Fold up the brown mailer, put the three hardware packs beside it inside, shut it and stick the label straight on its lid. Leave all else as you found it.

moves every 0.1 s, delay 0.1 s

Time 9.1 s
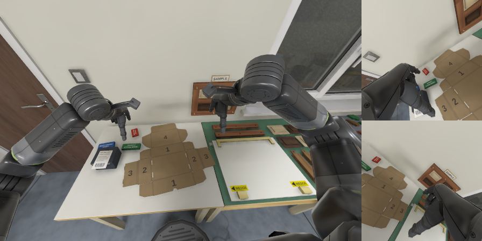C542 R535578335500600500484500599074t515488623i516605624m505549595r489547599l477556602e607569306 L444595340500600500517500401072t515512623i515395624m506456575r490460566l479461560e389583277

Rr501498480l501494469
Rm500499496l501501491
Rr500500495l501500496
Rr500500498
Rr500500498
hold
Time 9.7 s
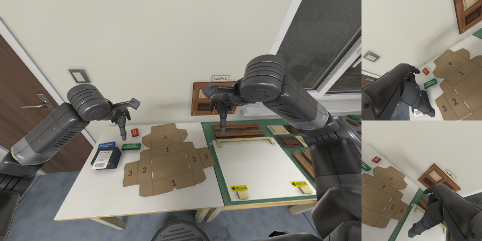C542 R535578335500600500484500599071t515488623i515605624m506543574r490540567l479539560e607569306 L444595340500600500517500401072t515512623i515395624m506456575r490460566l479461560e389583277

hold
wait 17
R497511508501492500500t500502501i500498501e507503493 Lt500497501i500508502
R493522516503484500500e513509487 L500501499500501500500t500492502i500514502
R492529521504480500500 L498510502501508501500t500489501i500516497
R492529521504480500500 L495519505503515501500t500489501i500512494
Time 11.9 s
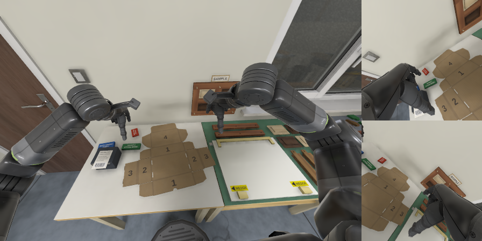C542 R533584340500600502470498595069t515489623i515604624m506543574r490540566l479539560e610570304 L444595340500600500515500401061t515507624i515405626m506456575r490460566l479461560e389583277

R492529520504480500500 L492525507504518502500t500491498i500510487
R491528519504480500500 L492526506504519502500t500491493i501511485
R491528519504480500500 L493526506503519501500t500489486i501510489
R492529520504480500500 L493526506503519501500t500489484i501508495
R493530519504480500500 L493526507504519501500t500489488i500502499
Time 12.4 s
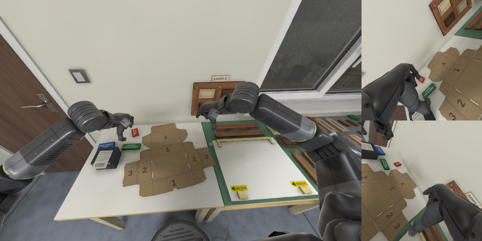C542 R529599351499600508439493579068t515490624i515603624m506543574r490540566l479539560e613578299 L440608344498600506482505402034t516489615i516424608m506456575r490460566l479461560e383588268

R493531519504480500500 L494528506504520502500t500496498i501503499
R493532519504480500500 L494529506503520502500t500492500i501510497m500500498r500500498l500499498
R493533519504480500500 L493530506503519502500t500498499i500502500m500500499r500500501l500500499
R493535519504480500500 L493531506504519501500t501500497r500500501
R492537519504480500500 L493533506504519501500t500502498m500500501l500500501
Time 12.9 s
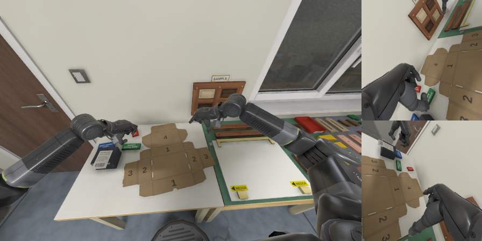C542 R525616362496599513415489552068t515490624i515603624m506543574r490540566l479539560e610585298 L437624348498599512450509414020t516479608i517431607m506456573r490460565l478461559e380591260

R492538519504480499500 L493535506504519502500t500499499i500501500
R493540518504481499500 L494537506503519502500t501491498i502509497m500500498r500500498l501500499
R494541517503482500500 L494538506503518502500t501499500i500499500m500500501r501500500l501500500
R495541516503484500500 L494539506503516501500t501500500m500500501
R495540514503487500500 L495539504503514501500t500502501r500500501
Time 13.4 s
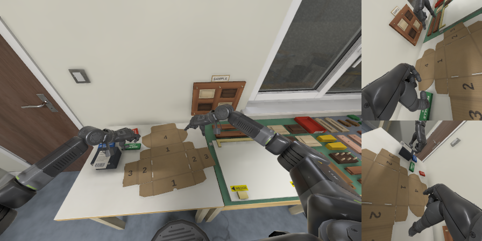C542 R521636371491598515403488521068t515490624i515603624m506543574r490540566l479539560e601593302 L434643352500598517425512435017t517477606i518432607m506457574r490460565l479461559e382595259

R496540511503489500500 L496538503503512501500
R497539508502491500500 L497537503502510502500
R498538507502492499500 L498537502502508501500
R498539504502495499500 L499537501501505501500
R499538503501497500500 L499537500501503501500
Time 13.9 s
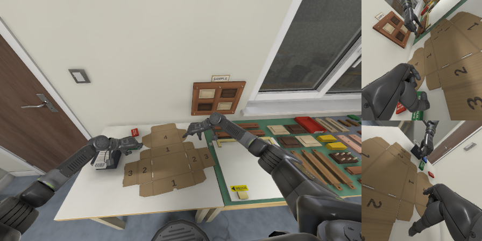C542 R519657377489598517401488504068t515490624i515603624m506543574r490540566l479539560e588601305 L432663354502598521414513450020t517478607i517428607m506457575r490460566l479461560e389603261

R500537501 L500535500e515512506
R500534500 L500533500e514511505
R501528499 L500526499
R501519498 L501518498
R501509495 L501508495
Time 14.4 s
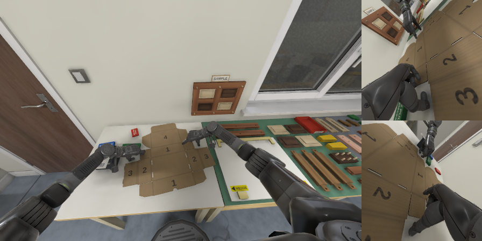C542 R519675377488598517401487502068t515490624i515603624m506543574r490540566l479539560e578607304 L431679354502598521413512452020t517478607i517428607m506457575r490460566l479461560e396609263

R502503491 L502503491
R503503492e508500497 L502502492
R503502495500500500500t505501501e504499499 Lt502502501
R502502498e501500500
Rt508500501
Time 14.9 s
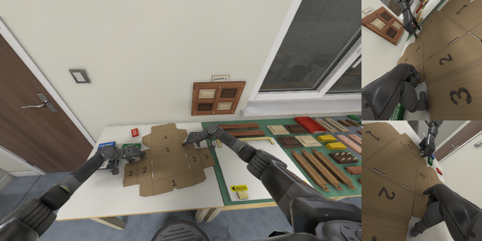C542 R519676376489598518401488501068t510491623i515603624m506543574r490540566l479539560e579608304 L432681353502598521413512452020t515477605i517428607m506457575r490460566l479461560e396610262

Rt509500501
Rt510501501 Lt503502502 B497503496
Rt511500501 B490513486
Lt503502502 B481526472
Rt513500501 Lt503502502 B473537460
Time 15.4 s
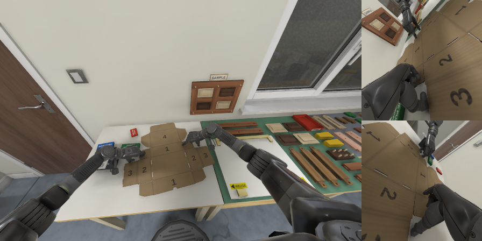C543 R518676376489598518401488501068t510490623i515603624m506543574r490540566l479539560e578607304 L431680352501598521413511452021t516478606i517428607m506457575r490460566l479461560e395610260

Rt514500501 L497502493500500499500 B469543455
Rt515501501 Lt503502502 B471541457
B476533465
B485520478
hold
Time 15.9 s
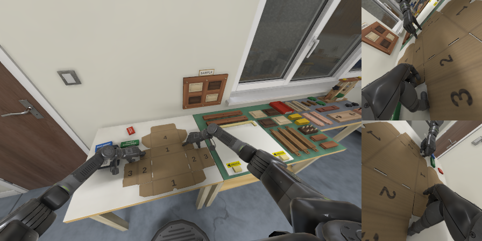C542 R520675377489598519401489501069t518489624i515603624m506543574r490540566l479539560e581607308 L433680354502598522413513452020t517477607i517428607m506457575r490460566l479461560e399610265

Rt505502500 Lt502503501
Rt504502500
Rt499502500
Lt500500501
Rt496500500
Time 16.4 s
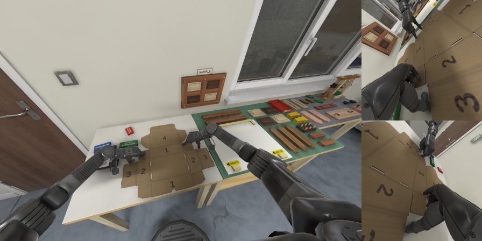C542 R519675376490598518401489502067t525491624i515603624m506543574r490540566l479539560e579607304 L432680353502598521413512452022t518479606i517428607m506457575r490460566l479461560e396610262

Rt495500500
Rt494500501 Lt500501501
Rt493500501 Lt499501501
Rt492501500
R501500500500500500500t491501500 L501500500t499501502
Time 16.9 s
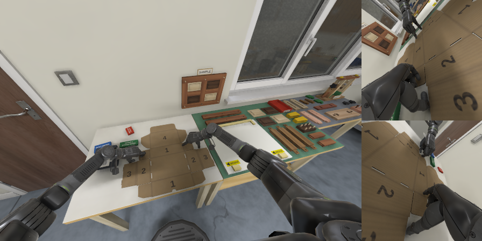C542 R519675376490598517401489502068t520490624i515603624m506543574r490540566l479539560e579607305 L432680353502598521413512452021t517478606i517428607m506457575r490460566l479461560e396610263

R502500500500500501500t491501500 L501500501
R505500499t492500500 L501502501500501500500
R506501492500501502500t499499500 L502503497500502500500
R506500485501502501500 L502503493500503500500
R505500481500503501500t503497500 L503503490500503500500
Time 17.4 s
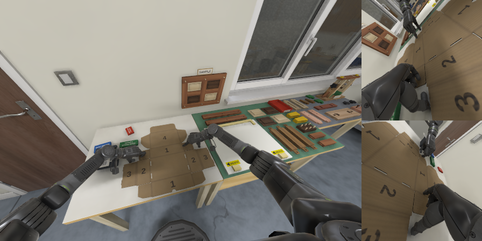C542 R520675374490598518401489504066t510492624i515603624m506543574r490540566l479539560e581608303 L432680353502598521412512453021t516478607i517428607m506457575r490460566l479461560e396610263

R505500480500503501500t505498500 L503502488500503500500
R504500480t506498500 L503502486500503499500t502501501
R503500480500502500500t507499500 L502502485
R503500481499502500500t508499500 L502502485500502500500t503501501
R503500481499502501500t509499500 L502502485500502500500
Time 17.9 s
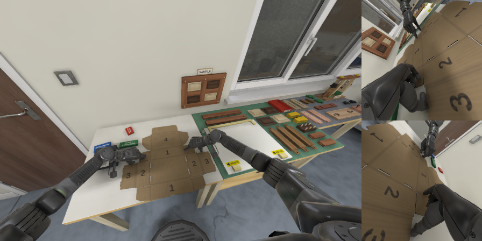C542 R522675365490598519401489507068t511490623i515603624m506543574r490540566l479539560e591609296 L434680348503598521410512457020t514477607i517428607m506457575r490460566l479461560e394610259

R503501482499502501500 L502502486t504502501
R503501482t508500501 L502502486t504502501
R503501484 L502502487499501500500t504502501
R501501488500501501500 L502502489t504502501
R500498494t506501500 L501499494
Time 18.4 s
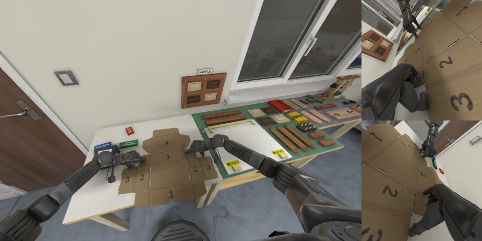C542 R523675358490598519401488509069t515489623i515603624m506543574r490540566l479539560e597609292 L434680343503598521409512459020t516477607i517428607m506457575r490460566l479461560e392610255

R499494498 L500495499500500499500
R494486498499500500500t505502500 L505486500
R487479493500499500500t500501500e504491506 L511477499t500501500
R477482481500495498500t496500500 L520477491501497497500t498499499
R469491468500490495500t495499500 L528483483502495494500
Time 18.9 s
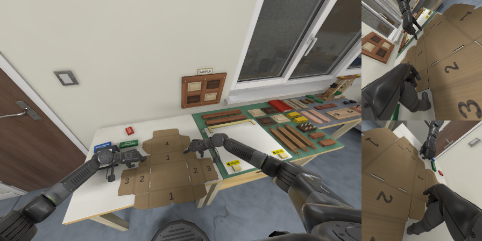C542 R520670356490598518401488508067t520491623i515603624m506543574r490540566l479539560e599608292 L437674342504598521410512459022t519479607i517428607m506457575r490460566l479461560e390609254

R463497459499487494500 L535490472502492491500t498499499
R463498457499486494500 L538492467503490489500e492504473
R471502466499488495500 L538494462503489488500e495506469
R483507479499492496500 L538494460503489487500e501512464
R493516490 L538495459503490487500e509520457
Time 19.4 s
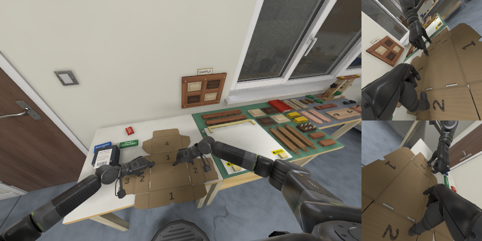C542 R504670338496599516401498488069t516490623i515603624m506543574r490540566l479539560e594608295 L456670327517595527421529446021t517478606i517428607m506457575r490460566l479461560e386610243

R498524496 L538496458503490487500
R502524498 L536497456503490488500
R504516498 L532497455503490489500
R505512498t500502501 L526499456502492492500
Rt500503501 L521501459501495495500
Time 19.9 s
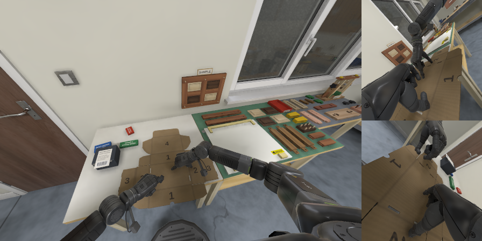C542 R503676337497599516401499486070t514488623i514603624m506543574r490540566l479539560e591611295 L475667306531588536440548436021t517478606i517428607m506457575r490460566l479461560e396622218

R505512500 L514509464500498497500
Rt502503501i502500500 L509517469500499499500
L504516480
Rt503503501
Ri503499501 L500501500
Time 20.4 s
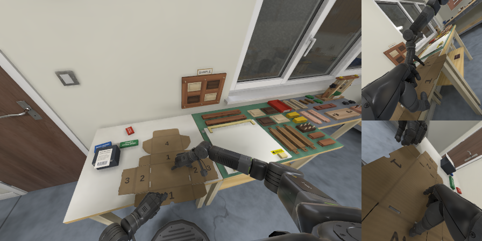C542 R503676337497599516401500486070t513489623i514604624m506543574r490540566l479539560e591611296 L480672291533586539444550435021t517478606i517428607m506457575r490460566l479461560e404622200

hold
Rt503504501
Rt503504501
hold
Rt503504501 L501500503
Ri502498501
Rt503505501
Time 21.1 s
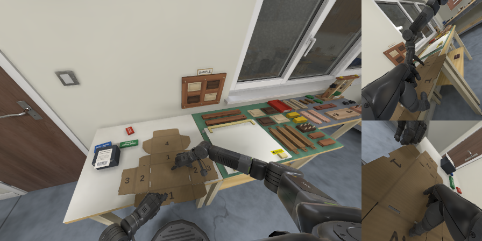C542 R503676337498599516401500487070t514489623i515604624m506543574r490540566l479539560e591611296 L480672291533586538443550435021t517478606i517428607m506457575r490460566l479461560e404622199

hold
hold
Rt504505501 L498513500
L496524500
Ri503497501 L495524505
L497514511
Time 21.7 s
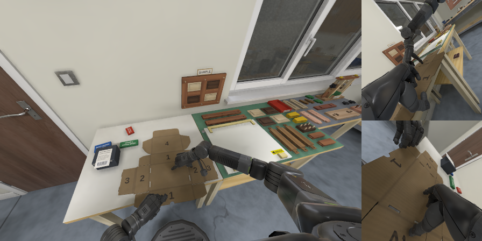C542 R503676337498599516401500487069t515490623i515605624m506543574r490540566l479539560e591611296 L479677291532586538443550435021t517478606i517428607m506457575r490460566l479461560e403622201

Ri502496502 L498504513
L499495512
Ri501495502 L499484510499499500500
L499475510498499501500
Ri501495502 L499471515495500505500t499499500
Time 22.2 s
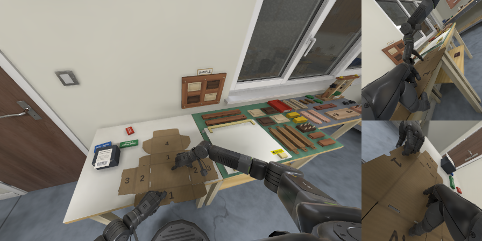C542 R503676337498599516401500486069t515490623i516604624m506543574r490540566l479539560e591611296 L478678295532587538444550434022t518479607i517428607m506457575r490460566l479461560e402623206

L499470523491500508500
L497474529489500509500t498498499
L496481533489500510500t497497499e515516532
Ri502494502 L496489536489500510500
L496495538490500509500t496497499
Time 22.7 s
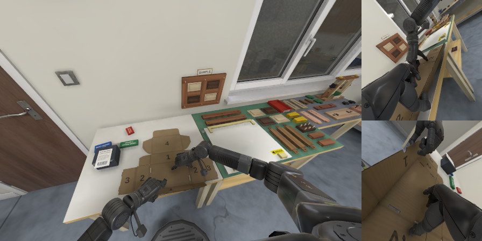C542 R503676338498599517401500486069t515490623i515605624m506543574r490540566l479539560e591611296 L476667304522594525439533428022t519480607i517428607m506457575r490460566l479461560e408628212

L495504536492500507500
L495511534495500505500t497497499
Ri501493502 L495518530t497497500
L496523526499500501500
L497523518
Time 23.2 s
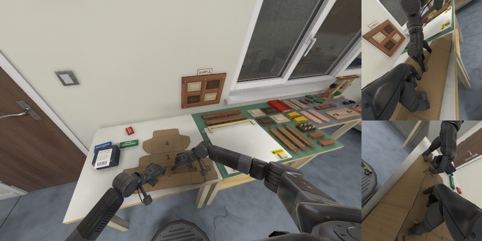C542 R503676337498599516401500486069t515490623i515605624m506543574r490540566l479539560e591611296 L474669320511598514436518425021t517478606i517428607m506457575r490460566l479461560e412632230

L498520514
Ri502492503 L499520511
Ri503492503 L499517510t494498502
L500514508t493499503
R501502504499500500500t506504501 L501501504499500500500t492500503
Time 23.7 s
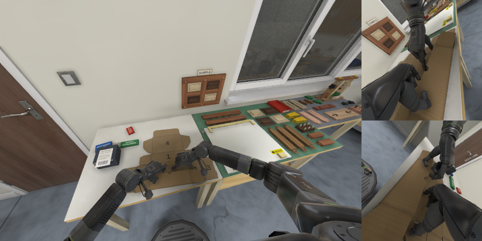C542 R503677339498599517401500486069t513489623i514604624m506543574r490540566l479539560e590612298 L473673325511598513437517425019t520477604i517428607m506457575r490460566l479461560e413632236

Ri503493503 Lt491500504
Rt505503500i503493502 Lt491500504
hold
Rt501503500 Lt495500503
Lt496501503
